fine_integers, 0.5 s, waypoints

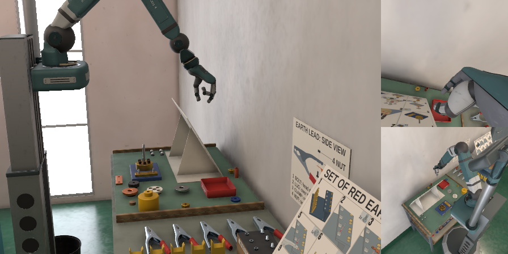R 591 -88 342, -7 19 -98, 90 -42 -14, 14, tips 15 27 125, 15 67 125, 6 44 74. Base. Camera 206 -1801 685, 18 95 -25, 98 -19 -1
59072,-8773,34169,-24928,-15632,-627,1375,1507,2652,12450,1533,6695,12526,642,4359,7420,0,0,0

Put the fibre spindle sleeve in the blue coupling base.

69264,-11529,17603,-25616,-14702,-1866,1411,1523,2631,12454,1525,6745,12529,631,4361,7340,0,0,4
